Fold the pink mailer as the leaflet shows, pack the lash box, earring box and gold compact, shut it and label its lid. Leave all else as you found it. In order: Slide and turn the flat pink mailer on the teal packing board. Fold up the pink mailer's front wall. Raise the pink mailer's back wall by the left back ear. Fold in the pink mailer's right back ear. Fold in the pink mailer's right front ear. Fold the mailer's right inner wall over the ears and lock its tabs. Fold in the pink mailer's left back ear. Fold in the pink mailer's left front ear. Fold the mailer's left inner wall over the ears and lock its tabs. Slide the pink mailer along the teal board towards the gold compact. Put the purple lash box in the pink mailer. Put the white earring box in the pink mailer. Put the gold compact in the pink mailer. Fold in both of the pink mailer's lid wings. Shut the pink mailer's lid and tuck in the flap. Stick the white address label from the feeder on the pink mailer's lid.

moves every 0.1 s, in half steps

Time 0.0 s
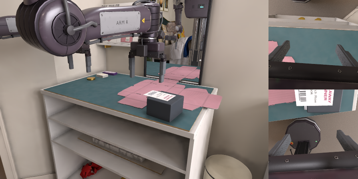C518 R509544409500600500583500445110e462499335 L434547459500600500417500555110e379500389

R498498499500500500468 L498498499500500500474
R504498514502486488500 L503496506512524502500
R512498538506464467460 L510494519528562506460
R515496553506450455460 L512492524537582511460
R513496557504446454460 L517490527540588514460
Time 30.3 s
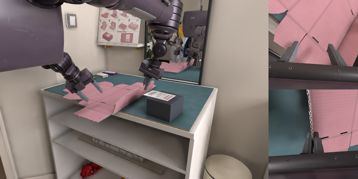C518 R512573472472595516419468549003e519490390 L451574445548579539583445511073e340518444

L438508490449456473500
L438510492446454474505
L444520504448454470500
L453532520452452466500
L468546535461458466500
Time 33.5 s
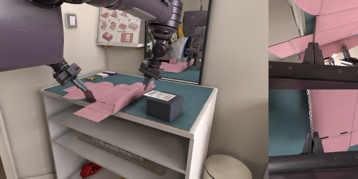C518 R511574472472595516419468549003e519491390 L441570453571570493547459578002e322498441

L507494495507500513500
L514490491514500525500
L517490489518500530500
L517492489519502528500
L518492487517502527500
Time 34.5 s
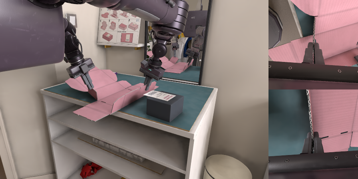C518 R513574470475595518424469557003e522491387 L447567454534593512571466561002e352512456

R492496473500542500500 L483498566500540504500e474440520
R485496476502540501500 L486498565503538511500e507450526
R483498482501536503500 L496498559511532522500e547460536
R481498488503532504500 L505498550521526529500e574466539
R477498492504532505500 L508500545526522532500e582464537
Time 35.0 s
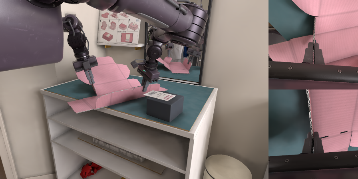C518 R510574465483595527449468580003e531497374 L445566471521597512591476535002e356498464

R472498492504532505500 L504502543529522531500e579460530
R466498496504532505500 L502506544531522528500e569460523
R464498499504530505500 L499508540531518523500e561462517
R474498502505518503500 L498506526521512516500e540476510
hold
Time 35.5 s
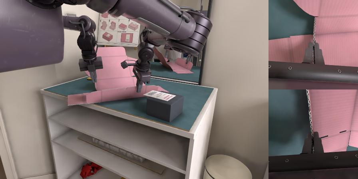C518 R503574464488593534470464588003e532502370 L446567481504594533598490517002e372488470

hold
hold
hold
B501495504
L499504497 B503485511
B506474519
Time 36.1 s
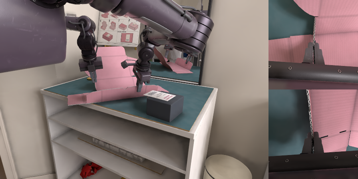C518 R504574466488593534468464587003e534502370 L446567481504594534598490519002e373488468

B509465525
B511457531
B513450536
B514445541
B516441544
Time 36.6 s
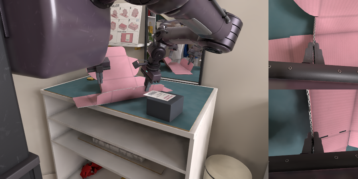C518 R514574468483593532456464582003e555502378 L455567475498594534594490532002e383488454

B516439545
B516439545
B516440544
B515443542
B514448539
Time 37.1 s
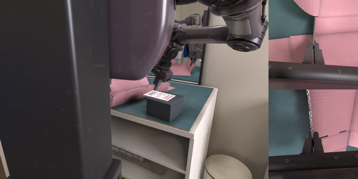C518 R526574474477593529443463573003e582502392 L467567471492594533587490548002e399488437

B512454534
B510462529
B507471522
B505480515
B502490507
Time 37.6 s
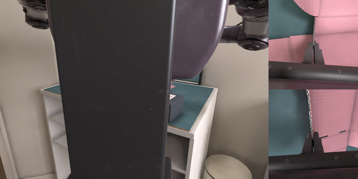C518 R531574478475593527437463568003e596502403 L472567469489594532583490555002e410488429

hold
hold
hold
L503502495498500499500
hold
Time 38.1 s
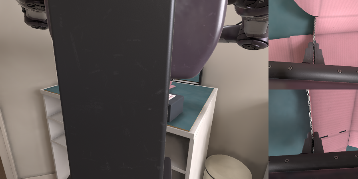C518 R531574478475593527436464568003e596502403 L472567469490594532583490555002e410488429

hold
R503498495498502499500 L503498499502502501500
R517496482492514494500 L520500504506512506500e527492514
R535496469484528487500 L541502513510522512500e548486525
R539496464481532485500 L551502516513526514500e558498524
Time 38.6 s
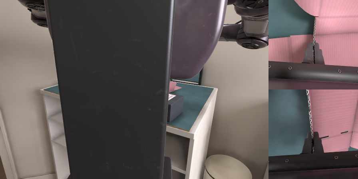C518 R536573473484596522445473579003e596502403 L478567471488592538589493546002e415486432

R536498467478534486500e483472523 L551504518514528512500e550508517
R532498469475534487500e481458528 L550506517514528512500
R531496471477534488500e478456529 L548506516515528510500
R529498470476534490500e478460525 L550506517516528508500
R531498471475534491500e476462524 L552506516517526507500
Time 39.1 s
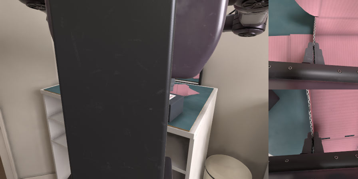C518 R545573466498600503471497596003e593492408 L492569477490584553598498521002e427487436

R532498474474534493500e474462523 L553508515515526506500
R532498474473534495500e473464522 L555508516516528504500
R532498474479536498500e486474513 L557510517519530503500
R530498473483538498500e498480504 L559510517520530501500
R532498469489538499500e518482491 L561512517518532500500
